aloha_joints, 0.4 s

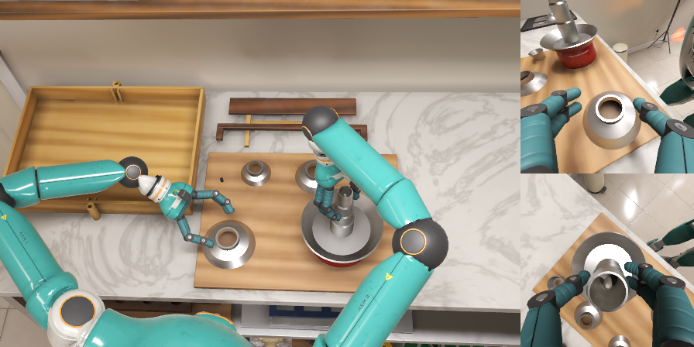R joints 139 59 -99 87 118 -107 -95, 486 -204 1065, -18 -28 -94, -85 53 0, 47, tips 0 -33 145, 12 32 147, -12 31 147. L joints 99 85 -83 121 149 -39 8, 408 76 962, -10 -84 -53, -97 20 -14, 74, tips 0 46 145, 12 -45 146, -12 -45 146. Torso joints 414. Base. Camera -143 -283 2282, 46 20 -86, 28 -96 -7
[1.731, 1.482, -1.441, 2.109, 2.602, -0.682, 0.136, 0.58, 0.000, 0.046, 0.145, 0.012, -0.045, 0.146, -0.012, -0.045, 0.146, 2.426, 1.029, -1.730, 1.527, 2.056, -1.867, -1.663, 0.37, 0.000, -0.033, 0.145, 0.012, 0.032, 0.147, -0.012, 0.031, 0.147, 0.414, 0.000, 0.000, 0.000]

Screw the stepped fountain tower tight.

[1.726, 1.478, -1.442, 2.107, 2.602, -0.681, 0.132, 0.59, 0.000, 0.046, 0.145, 0.012, -0.045, 0.146, -0.012, -0.045, 0.146, 2.413, 1.130, -1.619, 1.813, 1.834, -1.778, -2.338, 0.28, 0.000, -0.026, 0.146, 0.012, 0.027, 0.147, -0.012, 0.026, 0.147, 0.415, 0.000, 0.000, 0.000]
